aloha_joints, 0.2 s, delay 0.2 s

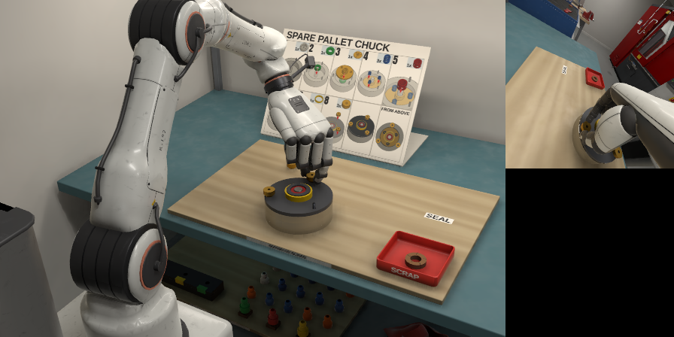R joints -9 31 86 -63 104 101, 615 -33 89, 1 0 -100, -43 -90 0, 8, tips 21 46 176, 22 88 177, 9 64 89, -14 60 80, -31 59 73. Torso joints 481. Base. Camera -450 -595 776, 72 49 -49, 53 -85 -6
[-0.162, 0.540, 1.509, -1.092, 1.817, 1.760, 0.06, 0.021, 0.046, 0.176, 0.022, 0.088, 0.177, 0.009, 0.064, 0.089, -0.014, 0.060, 0.080, -0.031, 0.059, 0.073, 0.481, 0.000, 0.000, 0.000]

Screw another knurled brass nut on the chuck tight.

[-0.082, 0.729, 1.206, -1.088, 2.259, 1.898, 0.00, 0.022, 0.053, 0.175, 0.023, 0.081, 0.175, 0.009, 0.064, 0.089, -0.014, 0.061, 0.080, -0.030, 0.059, 0.073, 0.481, 0.000, 0.000, 0.000]
